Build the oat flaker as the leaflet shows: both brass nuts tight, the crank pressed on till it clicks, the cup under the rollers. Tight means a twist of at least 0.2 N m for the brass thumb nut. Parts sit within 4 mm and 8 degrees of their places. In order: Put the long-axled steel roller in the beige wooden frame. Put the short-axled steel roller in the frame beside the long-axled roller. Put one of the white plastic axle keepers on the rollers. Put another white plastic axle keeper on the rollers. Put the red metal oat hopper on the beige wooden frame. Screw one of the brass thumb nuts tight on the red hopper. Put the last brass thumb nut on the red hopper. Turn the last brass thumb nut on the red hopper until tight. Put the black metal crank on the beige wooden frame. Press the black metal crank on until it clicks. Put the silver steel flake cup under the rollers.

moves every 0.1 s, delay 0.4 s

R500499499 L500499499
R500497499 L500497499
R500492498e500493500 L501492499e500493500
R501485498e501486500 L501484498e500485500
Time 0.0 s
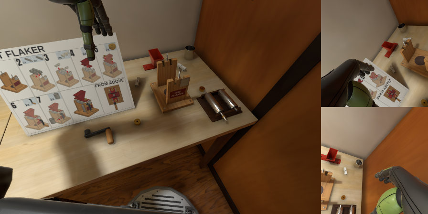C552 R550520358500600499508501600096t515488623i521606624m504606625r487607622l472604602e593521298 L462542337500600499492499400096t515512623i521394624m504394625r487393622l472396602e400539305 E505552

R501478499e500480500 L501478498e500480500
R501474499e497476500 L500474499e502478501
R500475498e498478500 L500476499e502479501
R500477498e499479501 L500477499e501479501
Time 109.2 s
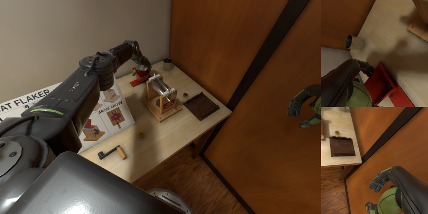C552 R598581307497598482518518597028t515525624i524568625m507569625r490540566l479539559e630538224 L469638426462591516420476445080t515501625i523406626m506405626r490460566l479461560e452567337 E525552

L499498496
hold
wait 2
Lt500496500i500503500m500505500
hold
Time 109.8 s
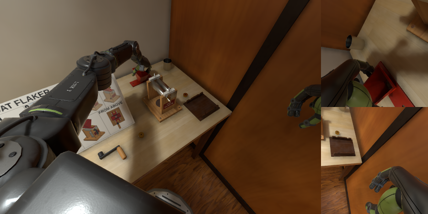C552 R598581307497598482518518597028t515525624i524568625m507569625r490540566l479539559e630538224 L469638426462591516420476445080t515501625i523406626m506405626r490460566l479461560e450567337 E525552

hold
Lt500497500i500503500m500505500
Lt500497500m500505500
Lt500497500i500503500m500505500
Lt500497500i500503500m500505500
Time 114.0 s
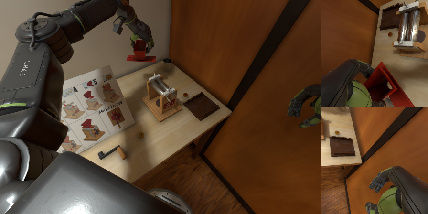C552 R598581307497598482518518597028t515525624i524568625m507569625r490540566l479539559e631538224 L477588413481591536403476509049t515486624i524422626m507422625r490458556l478459551e429541335 E525552

L517496469500518500500
L518498468499519500500
L518499467499519500500
L519498467500518500500
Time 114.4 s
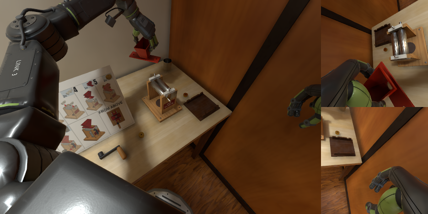C552 R598581307497598482518518597028t515525624i524568625m507569625r490540566l479539559e631538224 L483582403491591540409476535049t515486624i524422626m507422625r490458556l478459551e426539334 E525552

L518497468500518500500t502480497r500499500
L518498469499518500500
L516504471499517500500
L514510475500514500500e504503502
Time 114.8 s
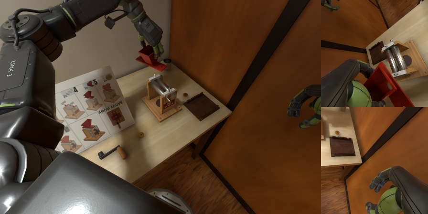C552 R598581307497598482518518597028t515525624i524568625m507569625r490540566l479539559e631538224 L492581390503591541423476559049t515486624i524422626m507422625r490458556l478459551e424540333 E525552

L508516485500508500500e502503501
L502518494
L499512498
L499503499
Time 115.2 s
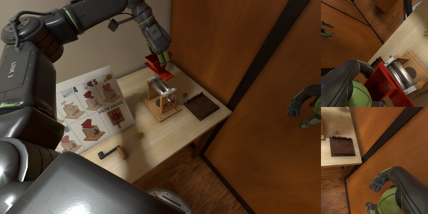C552 R598581307497598482518518597028t515525624i524568625m507569625r490540566l479539559e630538224 L499583377513591539441476577049t516486624i524422626m507422625r490457556l478459551e424541333 E525552

L500498499500500500500
hold
hold
L499498499500501499500
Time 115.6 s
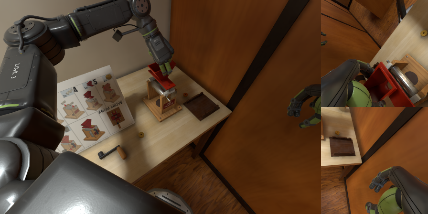C552 R598581307497598482518518597028t515525624i524568625m507569625r490540566l479539559e630538224 L501589375515591538445476580049t516486624i524422626m507422625r490457556l478459551e424543333 E525552

L498499500499501498500
L498499501499501497500
L498499500499501497500
hold
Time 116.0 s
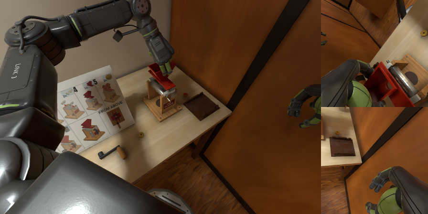C552 R598581307497598482518518597028t515525624i524568625m507569625r490540566l479539559e630538224 L501589375515591538445476580049t516486624i524422626m507422625r490457556l478459551e424543334 E525552

L499499499
hold
hold
hold
